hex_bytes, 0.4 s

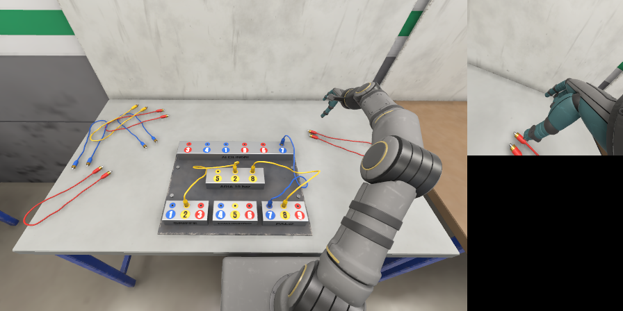R 343 496 659, -29 92 27, 28 -19 94, 50, tips 12 -3 104, 13 82 106, 5 37 63. Base. Head 0 50. Camera 651, 0 77 64, 100 0 0

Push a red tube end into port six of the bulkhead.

6C177581D8D482F9A260B800800800800800800800800800800800800800800
